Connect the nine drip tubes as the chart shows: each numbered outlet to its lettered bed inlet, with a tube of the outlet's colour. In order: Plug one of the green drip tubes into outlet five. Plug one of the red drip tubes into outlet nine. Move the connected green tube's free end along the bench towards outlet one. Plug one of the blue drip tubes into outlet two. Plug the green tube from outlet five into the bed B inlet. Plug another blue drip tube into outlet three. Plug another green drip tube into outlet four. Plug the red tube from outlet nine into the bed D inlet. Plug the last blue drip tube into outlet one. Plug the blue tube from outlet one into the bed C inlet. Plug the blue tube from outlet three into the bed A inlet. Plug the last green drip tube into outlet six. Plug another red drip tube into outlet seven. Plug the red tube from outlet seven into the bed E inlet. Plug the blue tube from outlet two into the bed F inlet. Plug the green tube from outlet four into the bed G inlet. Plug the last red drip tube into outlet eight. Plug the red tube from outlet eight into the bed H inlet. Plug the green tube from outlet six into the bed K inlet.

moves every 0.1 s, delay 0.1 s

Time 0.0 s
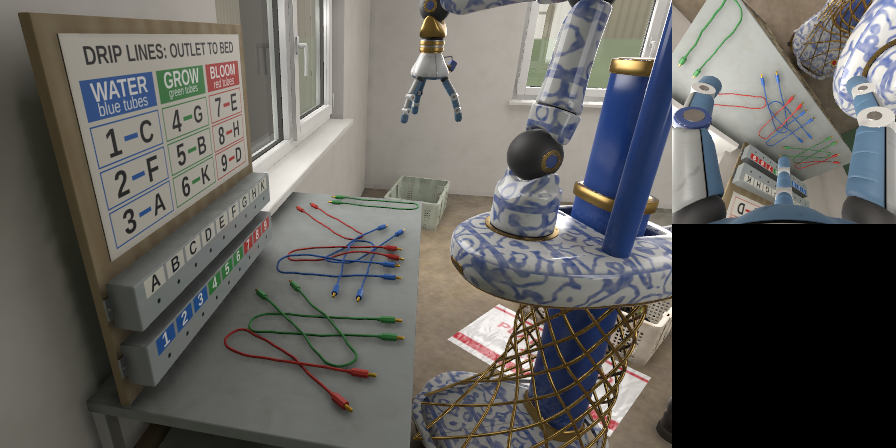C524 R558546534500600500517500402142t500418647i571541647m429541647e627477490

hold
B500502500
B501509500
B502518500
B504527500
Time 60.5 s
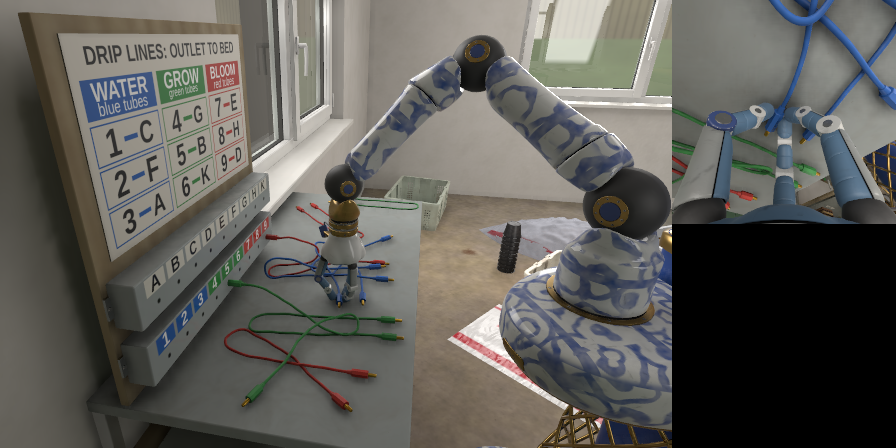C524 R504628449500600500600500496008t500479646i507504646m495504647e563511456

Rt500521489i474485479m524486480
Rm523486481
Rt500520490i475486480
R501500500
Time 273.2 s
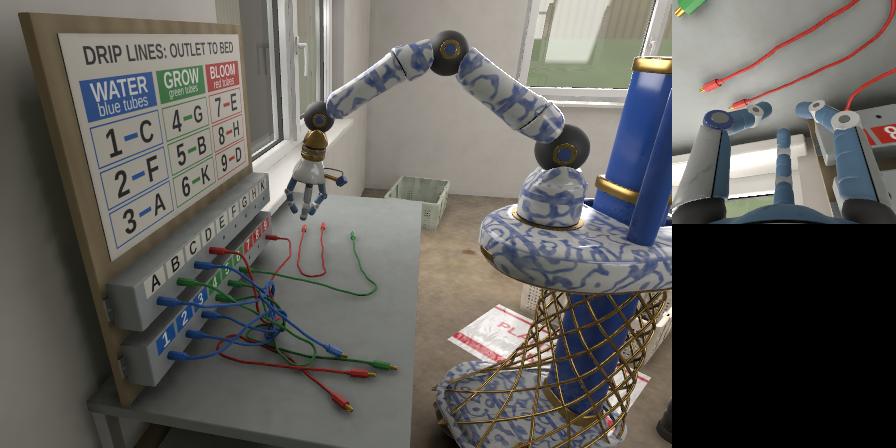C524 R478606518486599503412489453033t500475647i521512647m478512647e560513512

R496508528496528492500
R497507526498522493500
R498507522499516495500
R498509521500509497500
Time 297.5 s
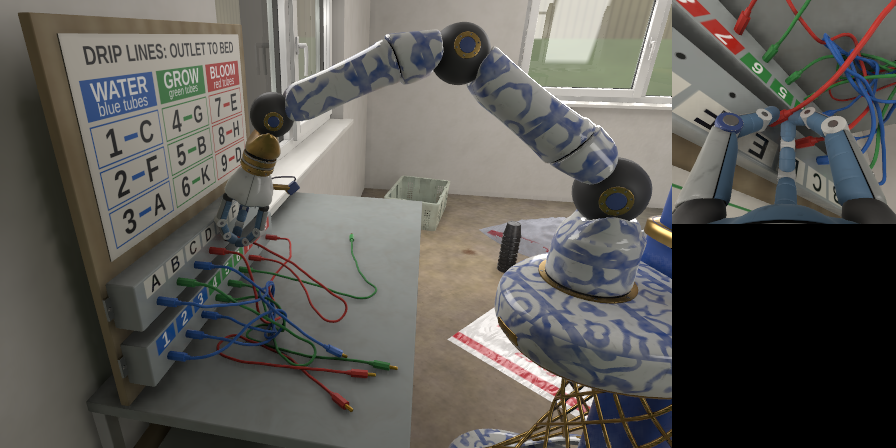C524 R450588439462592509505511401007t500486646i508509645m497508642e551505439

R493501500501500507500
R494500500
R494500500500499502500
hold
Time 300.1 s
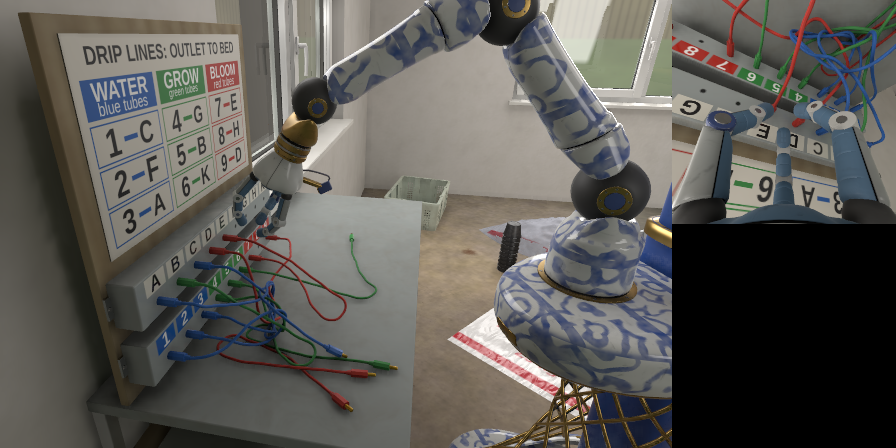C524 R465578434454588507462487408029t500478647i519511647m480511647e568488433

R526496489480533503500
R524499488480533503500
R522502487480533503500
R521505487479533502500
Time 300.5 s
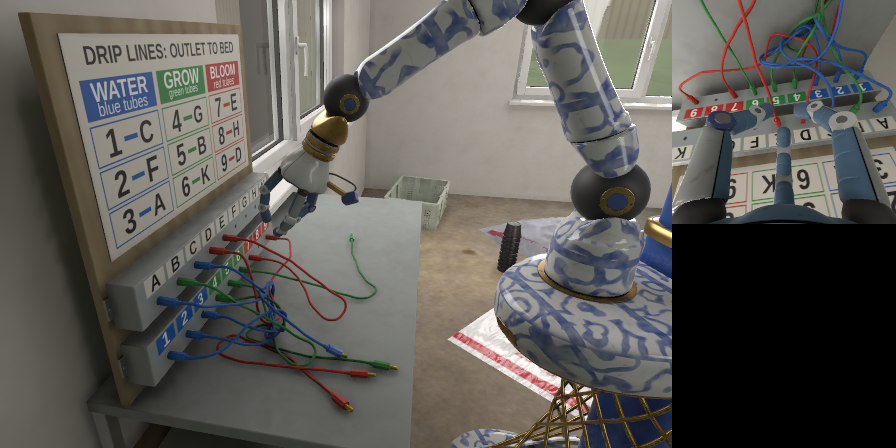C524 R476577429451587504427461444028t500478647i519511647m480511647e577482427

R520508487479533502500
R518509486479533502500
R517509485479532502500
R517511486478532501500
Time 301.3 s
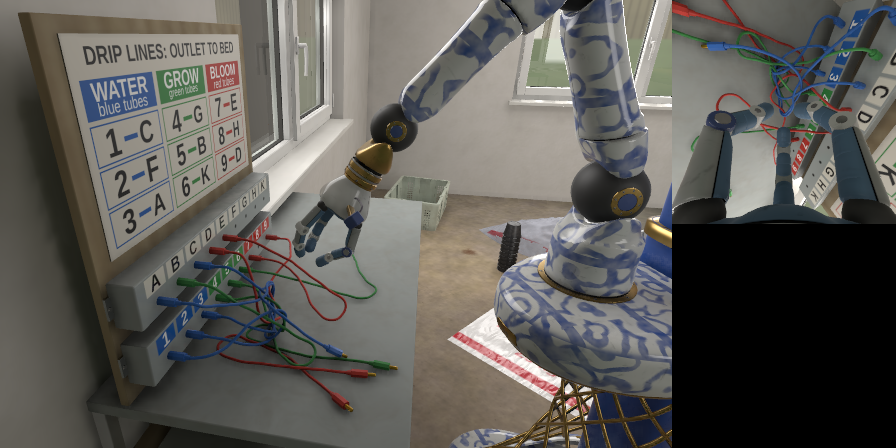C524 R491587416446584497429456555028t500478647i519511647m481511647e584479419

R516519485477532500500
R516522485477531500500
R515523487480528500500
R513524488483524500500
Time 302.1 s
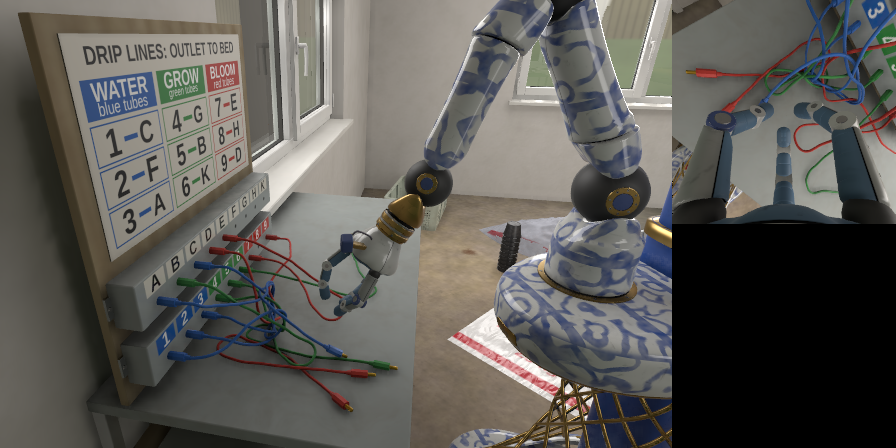C524 R501607406444582493481495598028t500478647i519511647m481511647e573484423

R506526492
R506519495
R503510498
R501503499
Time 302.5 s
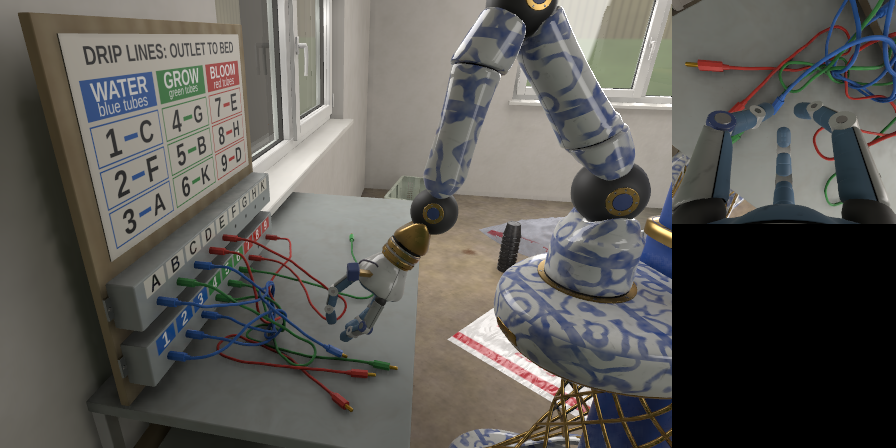C524 R503615403444582493481495598028t500478647i519511647m481511647e565489424

hold
hold
R497506500500500501500e493505500
R493512500500499502500e485511502
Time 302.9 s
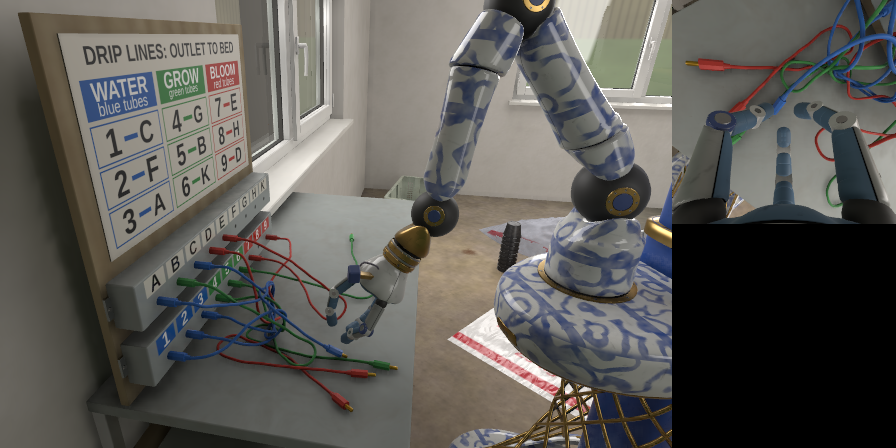C524 R503616403443582493481495598028t500478647i519511647m481511647e564490424

R491516499499499503500e481515506
R492515500499499503500
R494514500500499503500
R495511499500499502500
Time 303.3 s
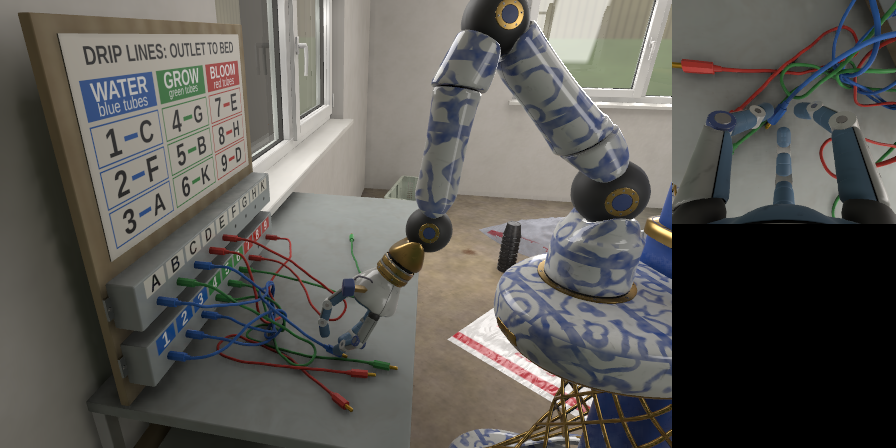C524 R499623403440580492479495598028t500478647i519511647m481511647e557496426

R497506499
hold
hold
Rt500503500i497498500m504498500
Rt500506500i495497500m506497500
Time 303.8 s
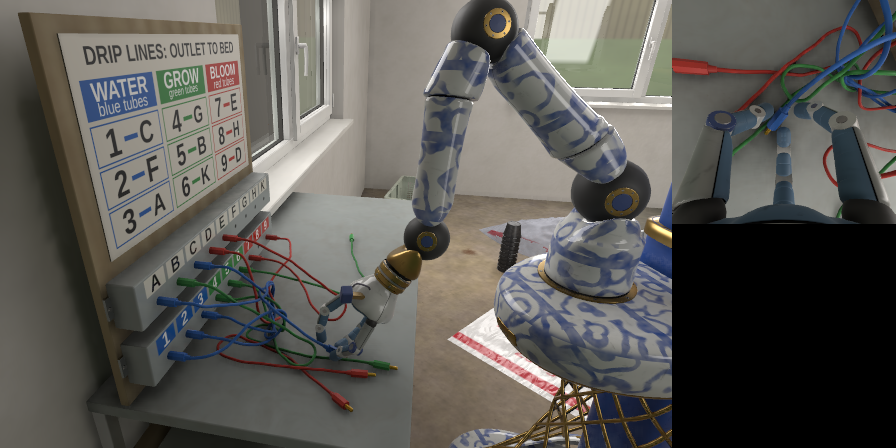C524 R498624403440579491479495598027t500478647i519511647m481511647e555498427

hold
Rt500506500i495497500m506497500
Rt500501499i495497499m506497499
Rt500500499i494497499m501499499
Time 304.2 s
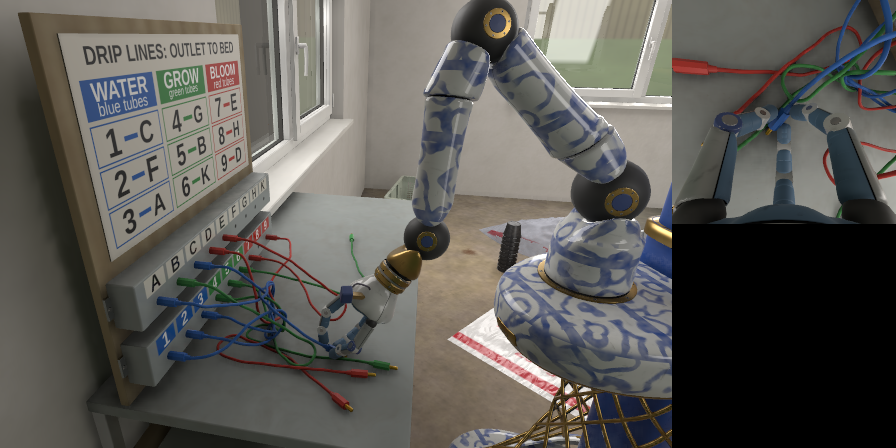C524 R498624403440579491479495598016t500483647i514508647m487508648e555498427

Ri494497499m500499499
Rt500507498i495497497m506496497
Rt500515493i486491490m517490490
Rt500522489i479486484m525485483
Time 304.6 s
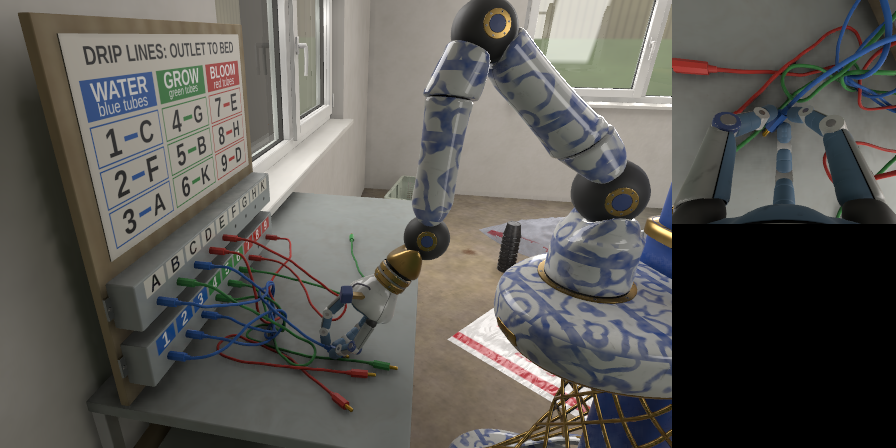C524 R498624403440579491479495598010t500484647i509507646m491507646e555498427

Rt500522487i477485481m524484481
Rt500522488i479486483m520485483
Ri479486483m519485484
R501497500
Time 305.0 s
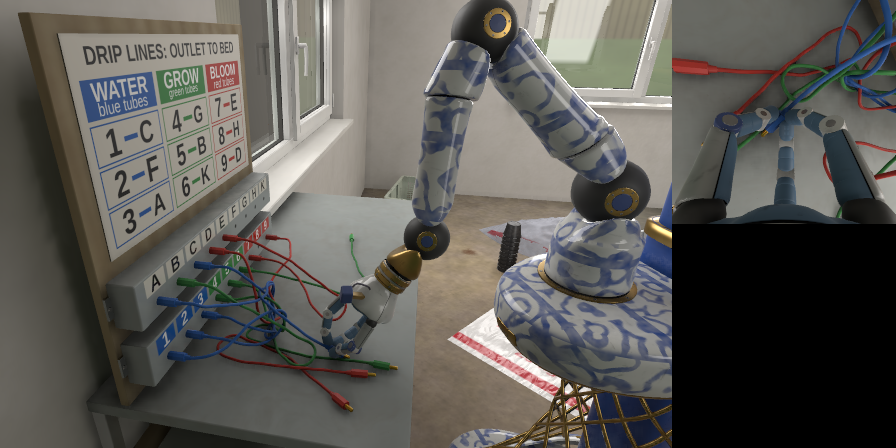C524 R498624403440579491479495598006t500485646i507506645m496506644e555498427

R503494501
R504492501
R504491501
R503492500
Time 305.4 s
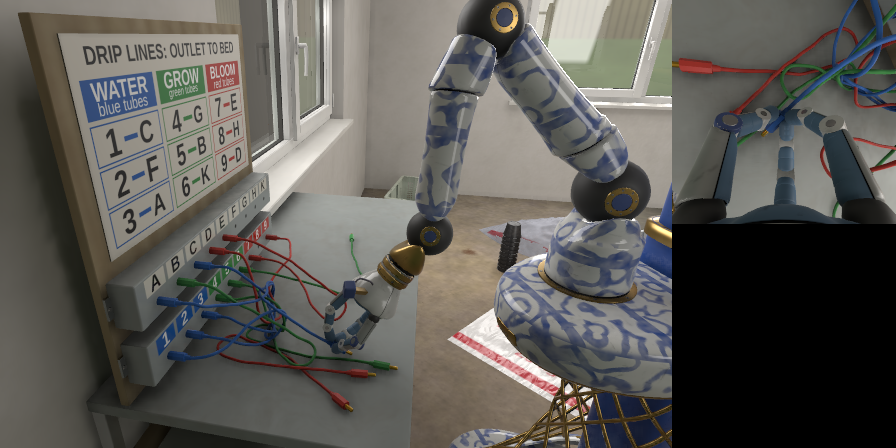C524 R500621403440579491479495598006t500485646i507506645m496506644e558495427

R503494500
R502497500
hold
hold
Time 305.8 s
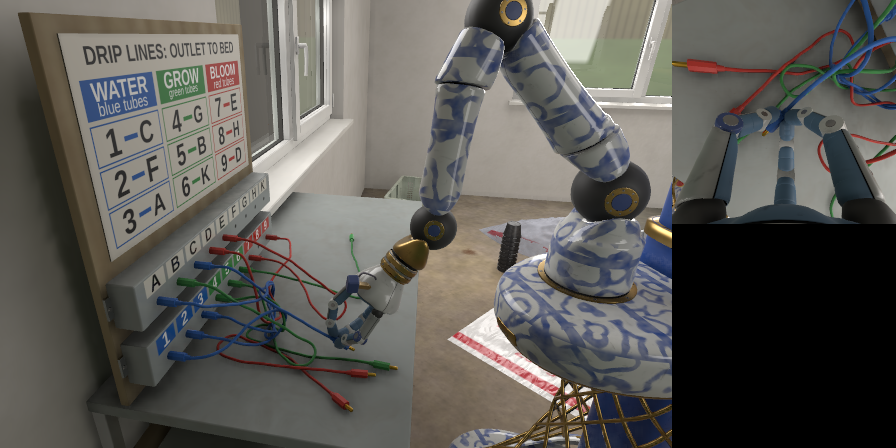C524 R501620403440579491479495598005t500486646i507506644m496507644e560493427

R501494501
R503488502
R503485504501498500500
R501483505503496500500
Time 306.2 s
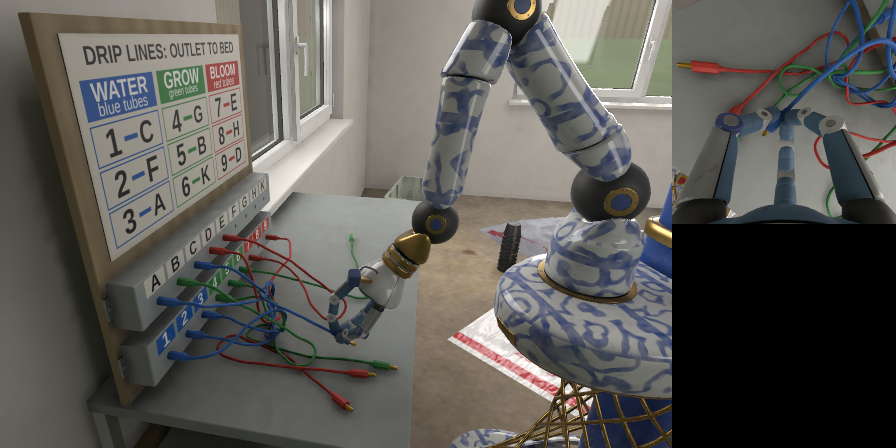C524 R502615404440579491478494597005t500486646i507506644m496507644e564490427

R499482505505493500500
R498481505508491499500
R498480506510488499500
R498479506511486499500
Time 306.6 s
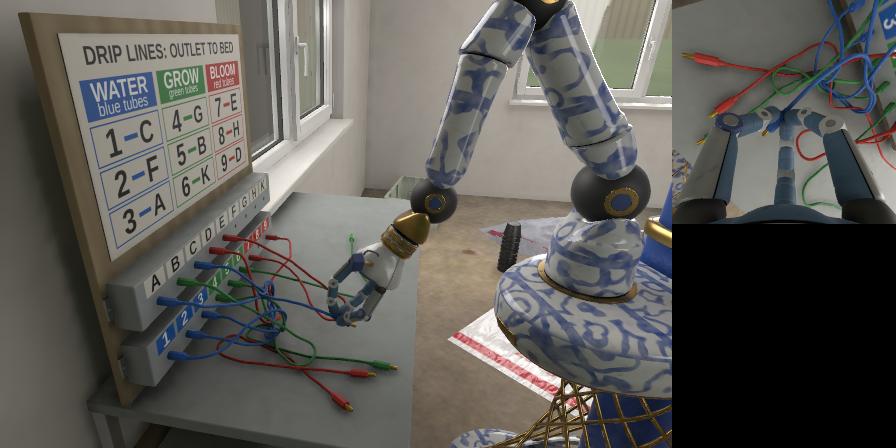C524 R501607406442581492465484592005t500486646i507506644m496507644e573484424

R497478509512484498500
R496478510514482498500
R496478512515479498500
R496478513516477497500
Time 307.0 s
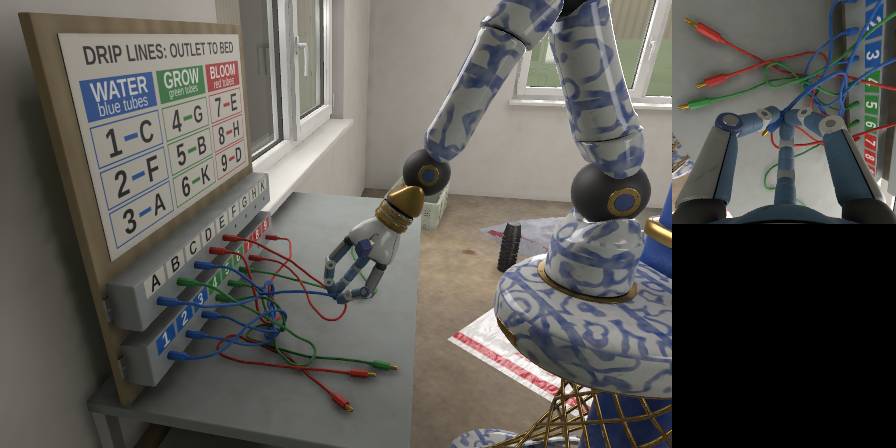C524 R500598410446584493441468575005t500486646i507506644m496507644e582480421

R496479517517474497500
R495481519518472497500
R494482522518470496500
R493482522518469496500
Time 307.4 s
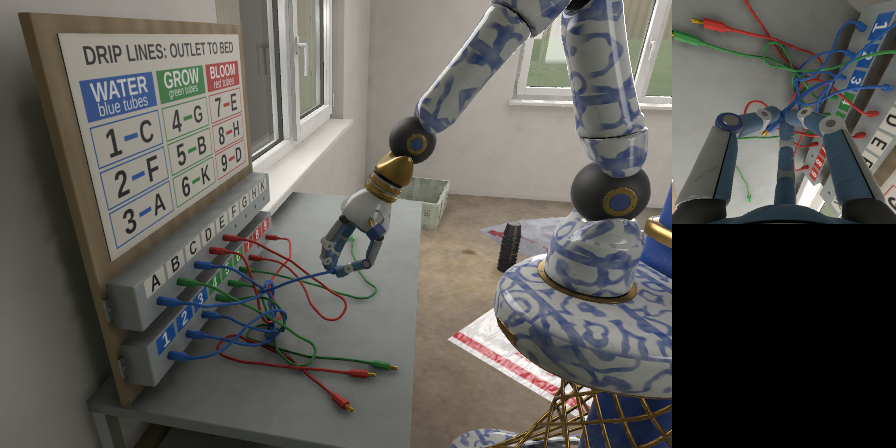C524 R498590419453588495416457534005t500486646i507506644m496507644e586478425

R493483523518468496500
R494485523518467495500
R493487524517466495500
R491487524516466495500
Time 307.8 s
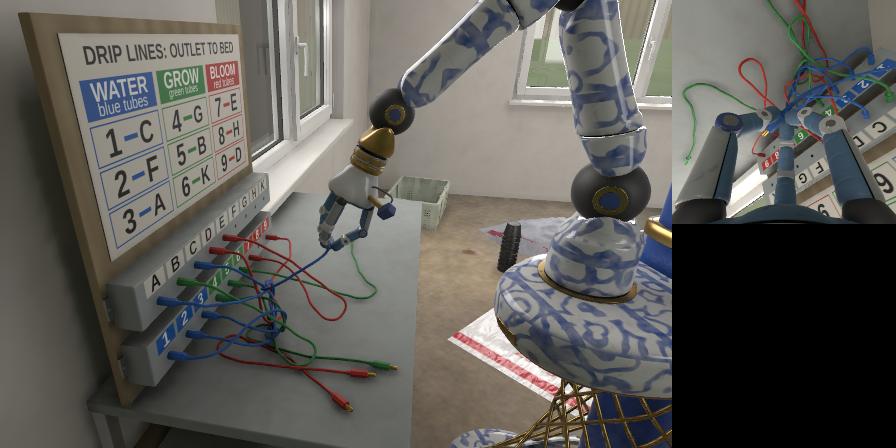C524 R496583429461592498410461479005t500486646i507506644m496507644e587479430

R489488524515465495500
R487490524514465495500
R484492525514465495500
R481493524513465494500
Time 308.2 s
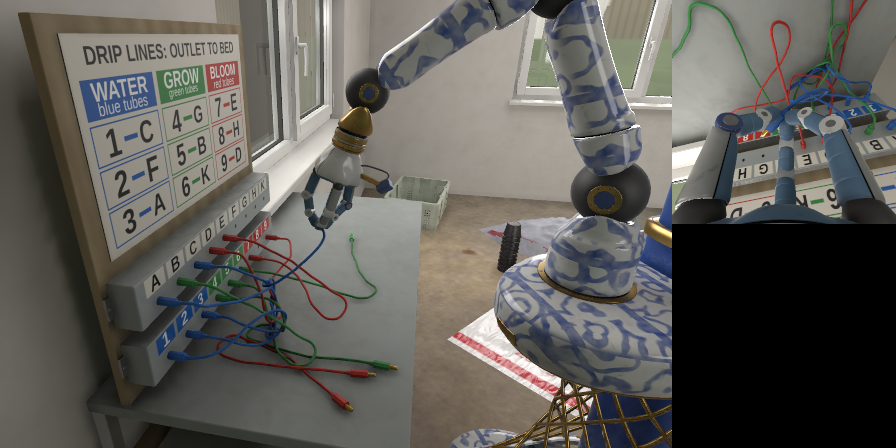C524 R490579440469595500432478430005t500486646i507506644m496507644e582482438

R476496523512465494500
R472500523511465494500
R469504518510467495500
R467507513509471495500
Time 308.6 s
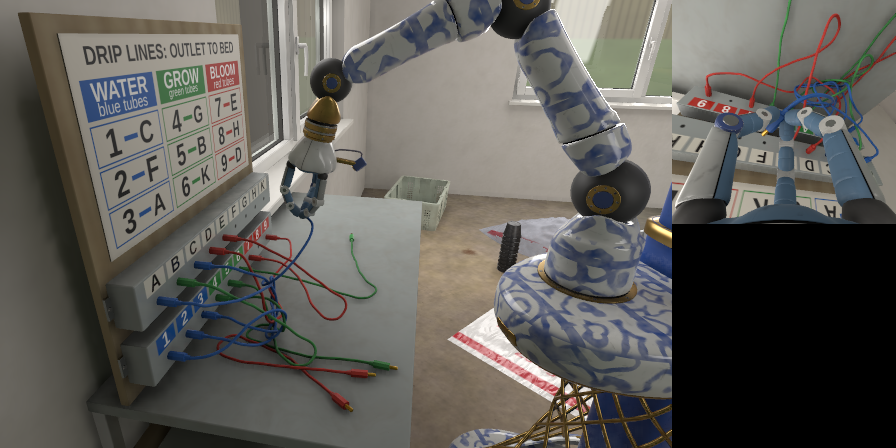C524 R479578449478598502474496403005t500486646i507506644m496507644e570491447

R469509507506479497500
R471511502504488498500
R471515500502494500500
R472520499
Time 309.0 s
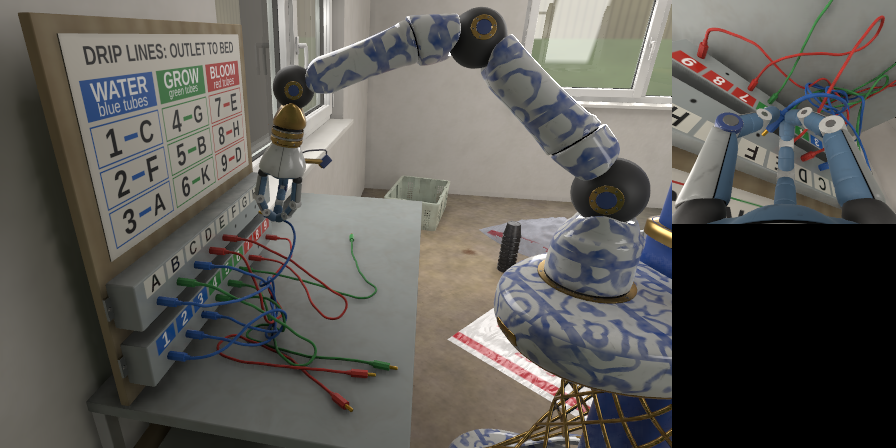C524 R466583451482598504496503400005t500486646i507506644m496507644e557503449

R479520501
R488516501
R495508501
hold
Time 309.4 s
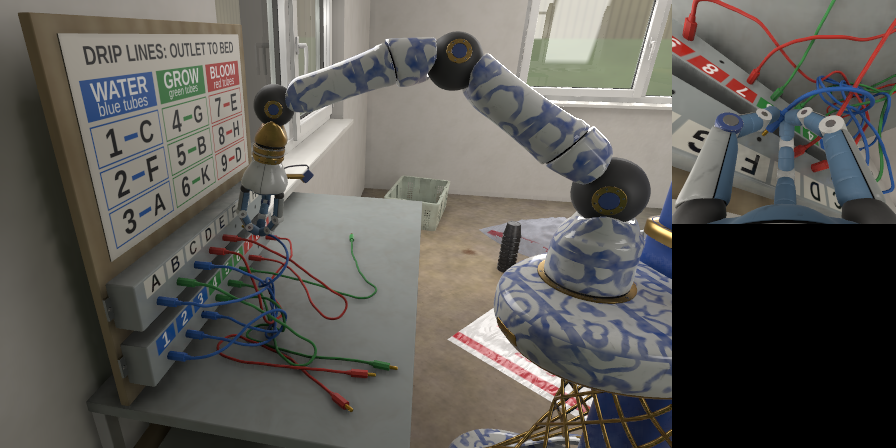C524 R460590452481598504496503400005t500486646i507506644m496507644e551510449

hold
hold
R497497500500499498500t500522487i478485482m521484482
R494495500499498495500i477485481
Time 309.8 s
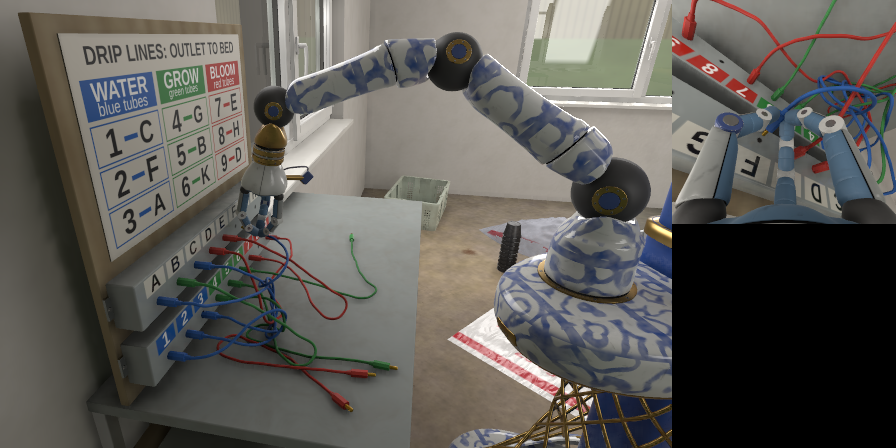C524 R460590452482598504497503400005t500486646i507506644m496507644e550511449

R493497500m521484481
R495500501
R496501501
R495501501
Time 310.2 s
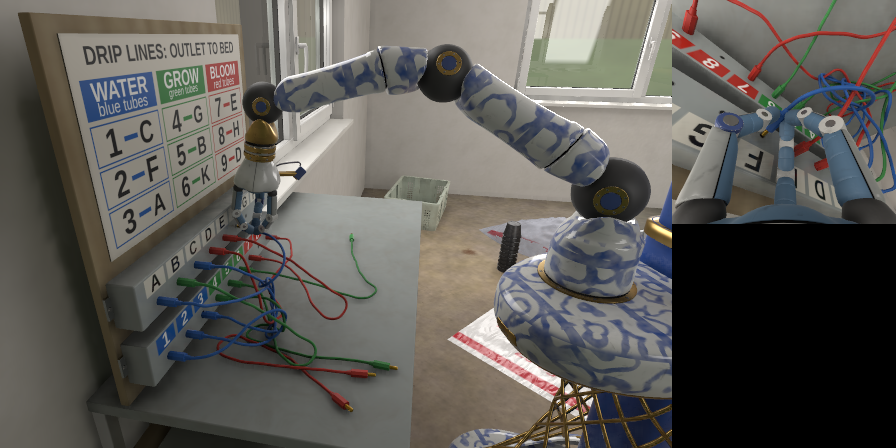C524 R457589452485599503498502400005t500486646i507506644m496507644e547515448

R495498501501500502500
R496495501501500504500
R496495501502500507500
R494496501502500509500m521483481
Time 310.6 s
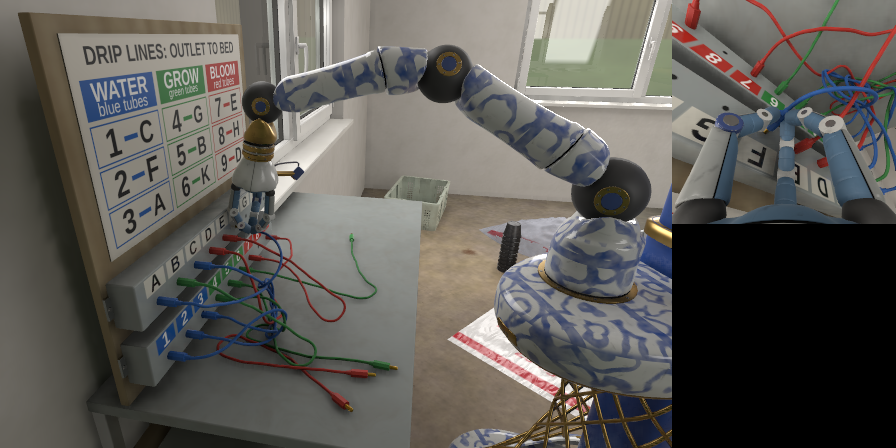C524 R456588452481598504498504400005t500487645i507506644m496507644e548513448

R494497501502500510500
R493498501502500511500t500519489i478485482m519484483
R494500500502500510500t500516491i480487484m517485485
R493501500502500510500t500512494i483490488m511489490e509491503
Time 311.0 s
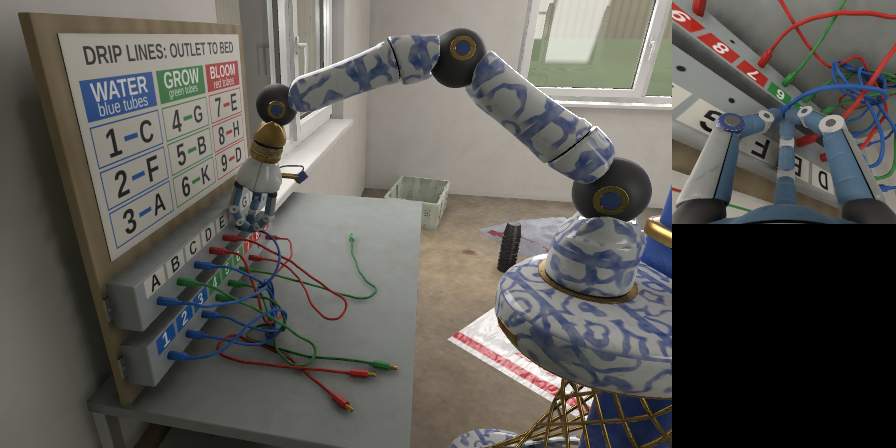C524 R455587452467594507497507400002t500489644i510505645m499505642e553507448

R492502501502500509500m510490492
R492502501501499509500t500507497i485492491m504495497
R492503501501499508500t500504498i486492492m500498499
R492503501501500507500t500505498m500497499
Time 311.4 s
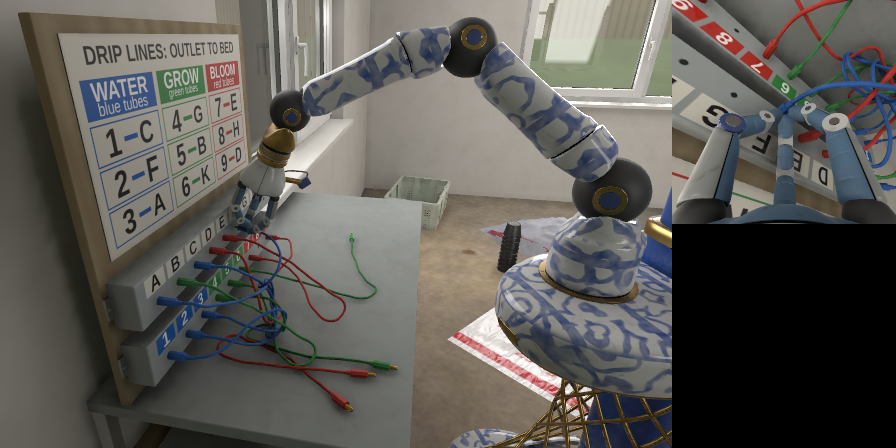C524 R454587452457590509496508400003t500490644i514508647m502502640e556504449

Rt500506497i483491491m501497498
Rt500506498i489491494m502498499
R498502500500499501500t500502499i496495497m497501502
Ri497495498
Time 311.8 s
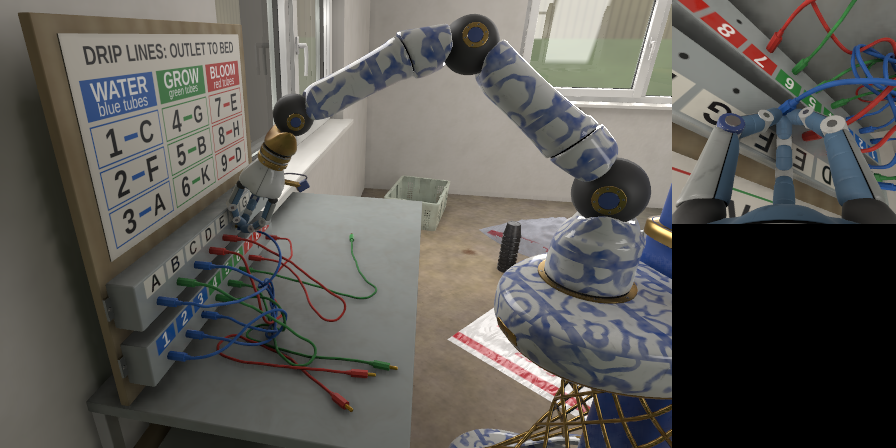C524 R452587453454588510496509400000t500489645i508507645m499501641e556503448

Rt500501499
R499503500m497501502
Rt500499500i499497499m495503503
R500503500t500497501i504500500m490506504
Rt500495502i507502501m487508505
R501502500t500494502i508502502m487508505
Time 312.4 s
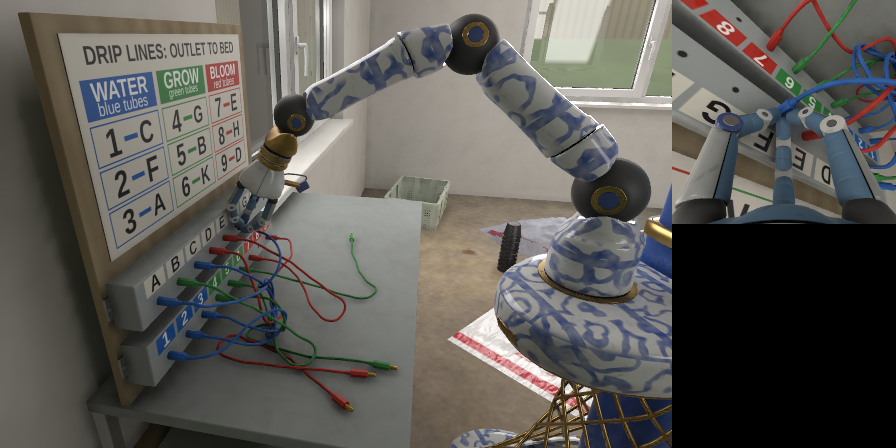C524 R452587452453588510496509400004t500487645i509507645m495503643e557503448

R507502500503495500500t500494502i508501502m487507505
R514502500506489500500m486506504
R519501501508487500500t500498501i506499501
R519501500507487500500t500501500m499500500
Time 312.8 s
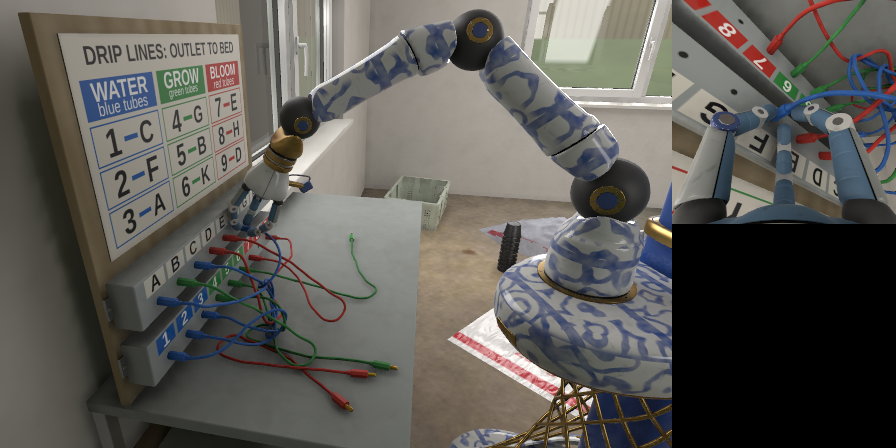C524 R456588452452587510506515401023t500481647i516510647m482510647e561499449

R512501500505492500500m503498499
Rm504498499
R502500501500500499500
Ri505498501
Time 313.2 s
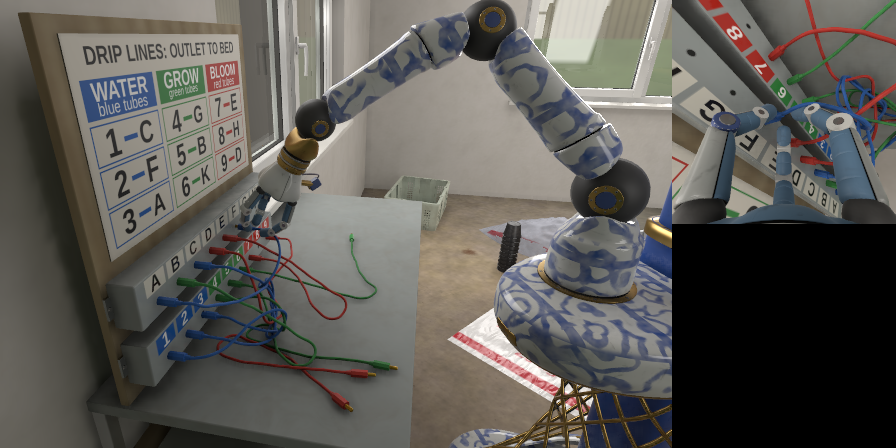C524 R459588452450586511516521403021t500482647i515510646m483509647e563497449

hold
Ri505497501
Rt500504500i501497501m503499500
R501502501t500506500i498496501m504498500
R501504502t500506500i497496500m504497500
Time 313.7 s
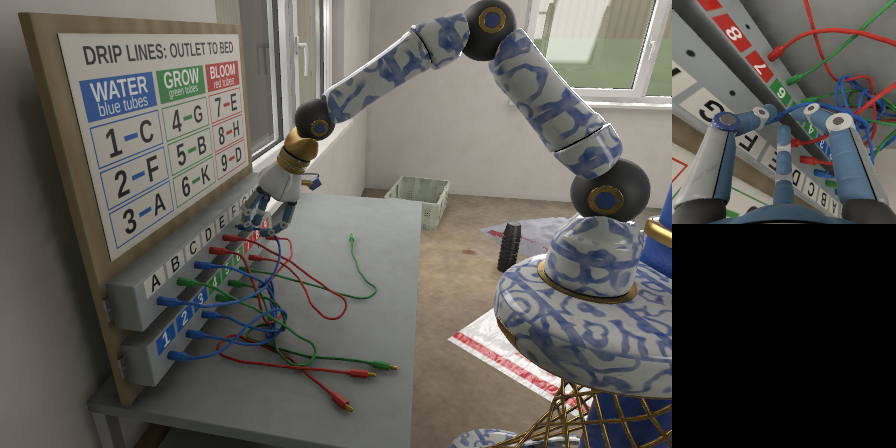C524 R460588452451587510516520403018t500484647i514510647m485509647e563497449

Rt500504500i496496500m504497500
R499501502t500504498i496496498m504498498
R497500500t500507497i492494496m508496496
R494499500i492493495
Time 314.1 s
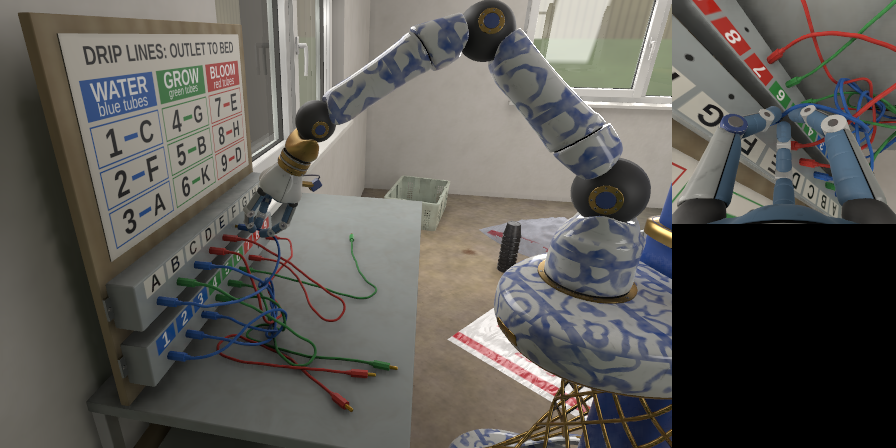C524 R460589453451587510516520403009t500489647i511509647m490506646e562498449

R492498499
R491498499t500506498i493493496m504496498
R490498499t500506497i492493495m504495497
R488499499t500506497i490492495m504494497
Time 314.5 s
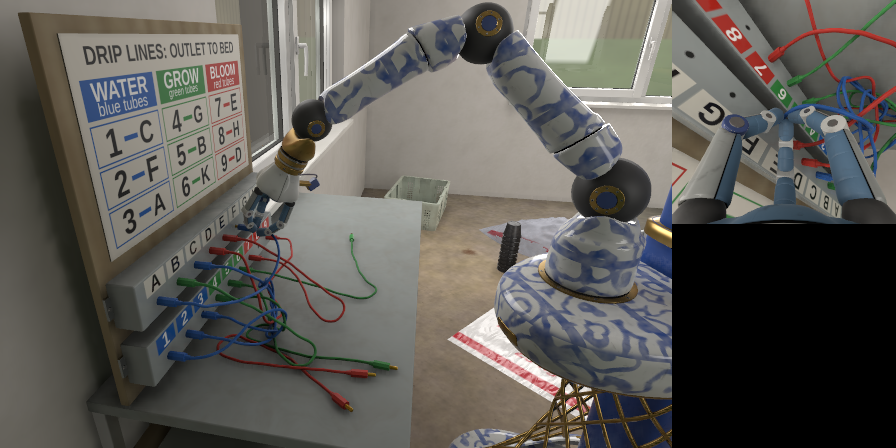C524 R459588453452587511515520403004t500491646i510508646m495507644e561499449

R486500498t500507496i489491493m505493496
R486500498t500507496i488490493m506492495
R486500498t500508496i487489492m507491495
Rt500509496i487489491m507490494
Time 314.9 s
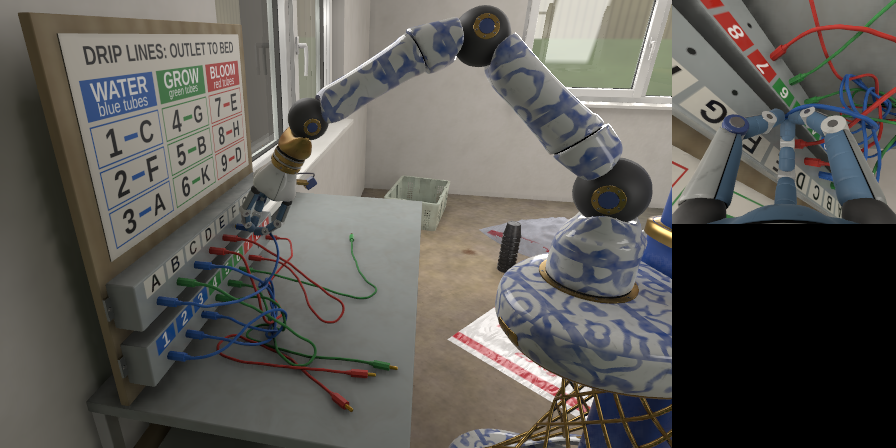C524 R457588453452587511515520403004t500492645i509509646m496508644e560500449

Rt500510495i486489490m508490493
Rt500511495i485488490m509489493
Rt500511494i484488489m510489492
R491502497t500512494i483487489m511488491
R495502496t500513493i482487488m512488490
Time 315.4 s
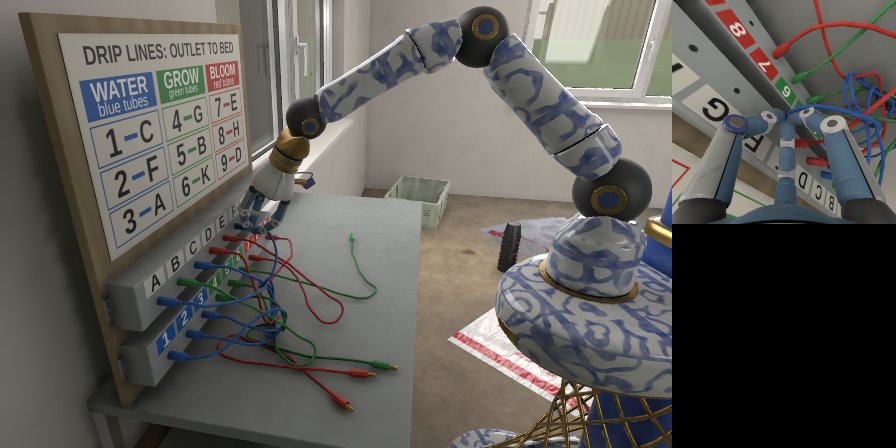C524 R456588453452587511514520403003t500492645i508508646m496508644e560500449

R500502496i482487488m513489490
R500502496t500508496i488490492m507492494
Rt500498499i500497498m496498500
Rt500491501i508502501m489503503
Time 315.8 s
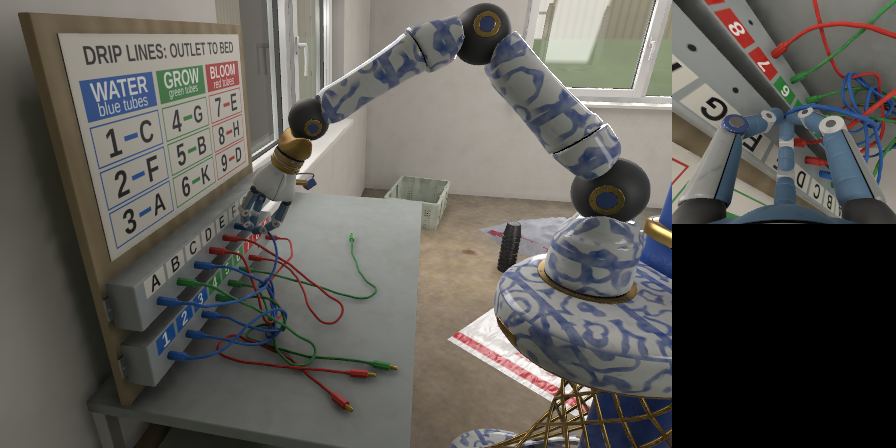C524 R457588452451587511515521403003t500490646i508507646m496505644e561499448

Rt500491501i509502501m488504503
Rt500491501i510502501
Rt500492502i509501501
Rt500494501i508501501
